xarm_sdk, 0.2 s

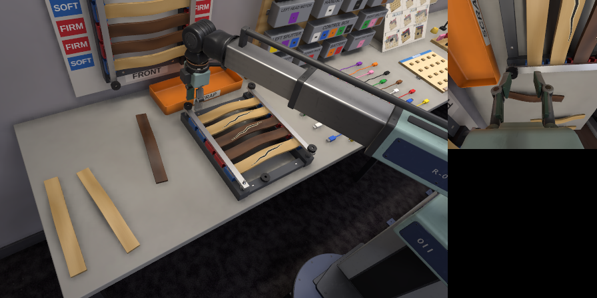R 349 -754 876, 0 0 -100, 1 100 0, 44. Base. Camera 726 -148 1517, -43 -47 -77, -84 53 14
arm.set_servo_cartesian([348.8, -753.6, 876.4, 179.9, 0.0, 179.4])
arm.set_gripper_position(386)
base.move(0.0, 0.0, 0.0)

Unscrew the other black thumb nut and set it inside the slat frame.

arm.set_servo_cartesian([354.8, -774.7, 869.8, 179.9, 0.0, 161.4])
base.move(-0.1, 0.0, 0.0)
